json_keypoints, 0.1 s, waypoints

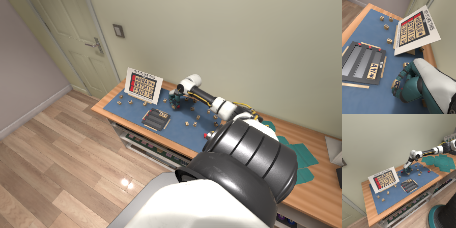R 421 -493 75, -11 19 -98, 99 -2 -12, 9, tips 15 29 124, 16 62 125, 7 45 64, -10 41 57, -21 41 52. Base. Head -47 52. Camera 44 -61 726, 41 -45 -79, -73 -68 0
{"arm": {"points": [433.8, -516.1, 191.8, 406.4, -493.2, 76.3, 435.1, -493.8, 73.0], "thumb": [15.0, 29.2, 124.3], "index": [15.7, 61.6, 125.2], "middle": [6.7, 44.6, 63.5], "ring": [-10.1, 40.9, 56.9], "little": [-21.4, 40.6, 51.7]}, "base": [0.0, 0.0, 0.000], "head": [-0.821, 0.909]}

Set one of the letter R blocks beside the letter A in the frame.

{"arm": {"points": [456.7, -482.1, 191.6, 445.2, -453.3, 75.2, 463.3, -461.5, 73.1], "thumb": [16.9, 47.7, 118.3], "index": [18.4, 44.5, 119.2], "middle": [6.7, 44.7, 63.5], "ring": [-10.0, 42.8, 56.0], "little": [-21.2, 41.1, 51.2]}, "base": [0.4, 0.2, 0.001], "head": [-0.815, 0.907]}
